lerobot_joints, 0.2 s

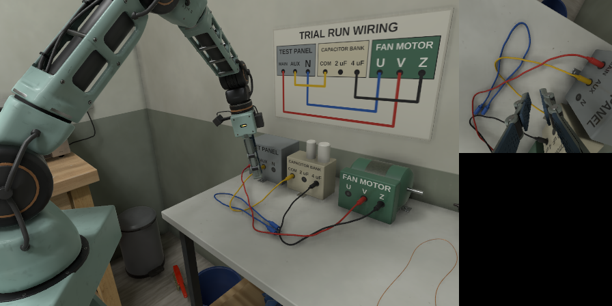R joints -34 40 23 90 -31 51 81, 432 405 93, 17 -3 -98, 19 98 0, 22. Torso joints 374. Base. Camera 330 -382 447, 3 94 -35, 100 -6 -8
{"j1.pos": -33.6, "j2.pos": 40.2, "j3.pos": 22.7, "j4.pos": 90.4, "j5.pos": -30.6, "j6.pos": 50.6, "j7.pos": 81.0, "grip.pos": 16, "t1.pos": 373.7, "forward.pos": 0.0, "left.pos": 0.0, "turn_left.pos": 0.0}

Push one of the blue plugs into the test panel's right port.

{"j1.pos": -33.1, "j2.pos": 37.5, "j3.pos": 19.2, "j4.pos": 94.0, "j5.pos": -27.4, "j6.pos": 50.6, "j7.pos": 90.7, "grip.pos": 16, "t1.pos": 373.7, "forward.pos": 0.0, "left.pos": 0.0, "turn_left.pos": 0.0}
